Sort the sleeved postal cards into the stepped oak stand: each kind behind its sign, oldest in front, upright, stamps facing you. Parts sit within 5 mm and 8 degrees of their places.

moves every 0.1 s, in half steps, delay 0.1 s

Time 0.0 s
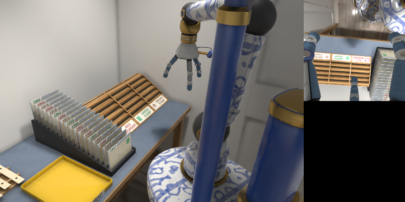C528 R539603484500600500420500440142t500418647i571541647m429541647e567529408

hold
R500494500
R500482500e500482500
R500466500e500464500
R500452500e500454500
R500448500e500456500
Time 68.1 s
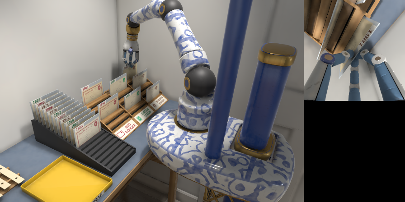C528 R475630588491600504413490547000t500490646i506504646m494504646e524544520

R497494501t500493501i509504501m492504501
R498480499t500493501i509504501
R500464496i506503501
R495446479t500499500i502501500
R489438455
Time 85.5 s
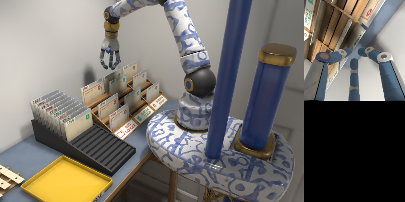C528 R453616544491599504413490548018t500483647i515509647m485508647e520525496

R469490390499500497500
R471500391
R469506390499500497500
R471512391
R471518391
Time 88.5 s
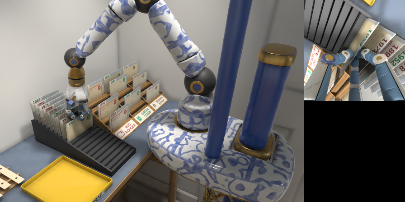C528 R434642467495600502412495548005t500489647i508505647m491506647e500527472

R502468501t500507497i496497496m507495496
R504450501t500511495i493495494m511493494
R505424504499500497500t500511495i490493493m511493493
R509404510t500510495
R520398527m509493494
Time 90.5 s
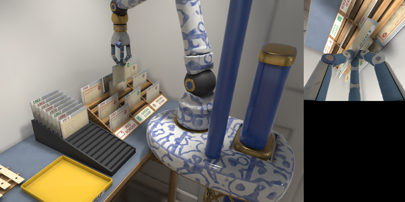C528 R472606531501600503412500547000t500491647i506504646m494505646e529515480

R520590533503502497500
R509594516
R502580505
R502558501
R501528498
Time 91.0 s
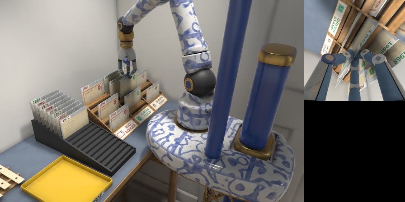C528 R477628540503600504412501548000t500491647i506504646m494505646e525521491

hold
hold
Ri492492494m508491494
hold
R500502500503500499500
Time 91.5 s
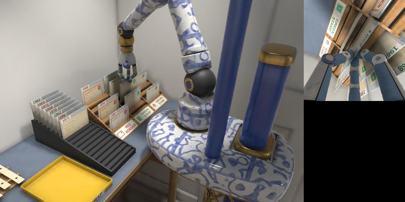C528 R477632540503600504412500548000t500491647i506504646m494504646e524521492

R501506498505500498500
R501512498
R501516498
R499514497
R497510497
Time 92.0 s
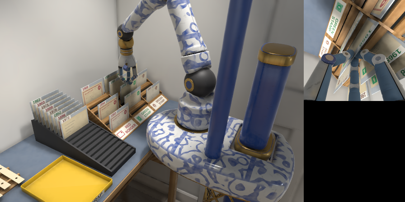C528 R477634540504600506412500548000t500491647i506504646m494504646e523522492

R496510500
R496512505497500503500
R499514508496500509500
R500514511497500514500
R501516509503500516500
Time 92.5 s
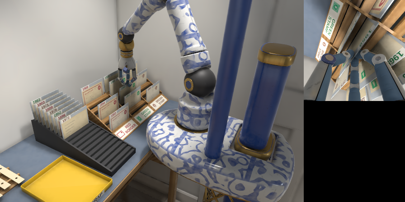C528 R476638540500600505413498548000t500491647i506504646m494504646e522523494

R500522504508500518500
R500522500510500519500
R500518500510500519500
R500510500
Ri490494494m510493494
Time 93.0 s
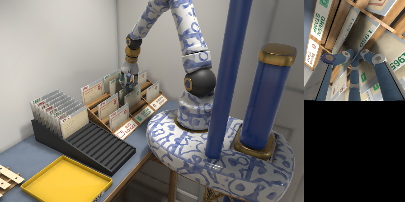C528 R476643541485598511414481548000t500491647i506504646m494504646e526522495

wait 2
R497500501t500508496i492494495m508494495
Rt500502497i499498497m501498497
R496498500t500495499i506502500m494502500
R497494501t500493500i508504501m491504501
R498480499t500494500m492504501
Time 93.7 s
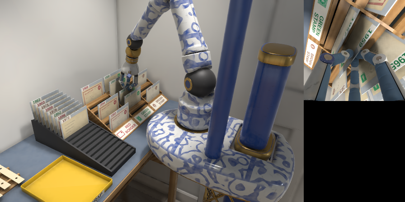C528 R476643542484598511414481548003t500488646i507505645m493505645e526522495

R499464497500498500500
R492442488498490499500
R484428475497478497500
R472430455498456495500
R460440440498434495500t500501500
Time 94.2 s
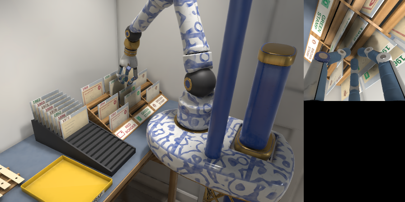C528 R474631539484598509411482541018t500482646i514508647m485509646e530519490

R457456437498420495500
R459470440500416496500
R460476440500414496500
R459480438500414494500
R459482440502414494500
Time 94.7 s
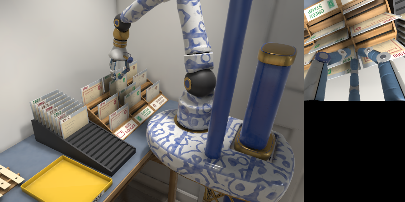C528 R463620523486599499404487474018t500483646i514508647m485509646e531517486

R457486437501414496500
R458488435501414496500
R457492437501416496500
R457496437503416497500e476516519
R457496437504414500500
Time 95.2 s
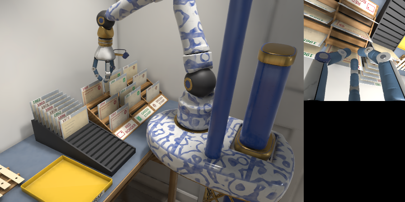C528 R453617506495600493450491414018t500483646i514508647m485509646e526519487

R458500435504416500500
R459504433504416500500
R458510435504416500500
R459514438504416501500
R459520438504414501500
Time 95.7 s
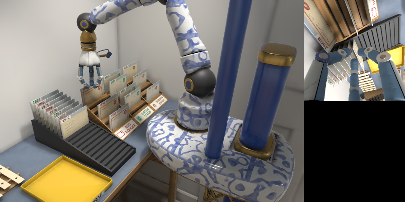C528 R442617489500600495524496403018t500483646i514508647m485509646e518524491

R459528438504416501500
R459544438503422503500
R461560438504432506500
R472564455504456506500
R485556473502478505500
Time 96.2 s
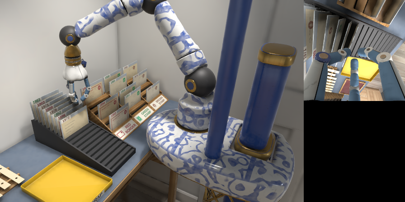C528 R432627473500600499583499444018t500483646i514508647m485509646e504532492

R495534490
hold
hold
hold
hold
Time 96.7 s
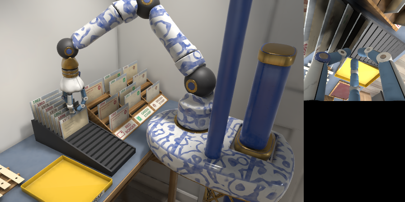C528 R430635469498600500588502452018t500483646i514508647m485509646e500536492

R501512496504500508500
R505524491507500515500t500501500i499499500m502499500
R508526490506500513500t500502499i495497498m504498498
R509518493t500501500i498499500m501499500
R506514496t500504500i496498500m503498500
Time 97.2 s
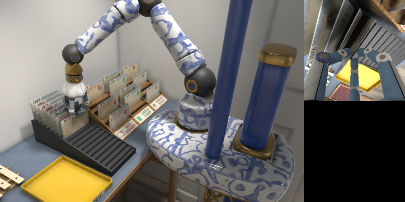C528 R430639468491599504587510452013t500485646i512507646m487508646e501534490

R505512498t500503501i497498501
Rt500504500i496498500m503498500
R499502502t500504500i495497500m504498500
Rt500505500i495497499
R499496502t500499500m504498500
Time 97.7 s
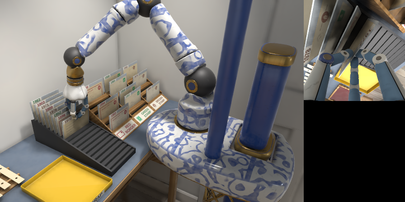C528 R431641468491599504587510452005t500489647i508505647m491506646e501534490

R500492500t500499500i500499499m504497500
R500484500m504497500
R500468500t500502499i498498499m501499499
R504450501t500506498i493496497m505497497
R510428512t500509496i489494494m508495494
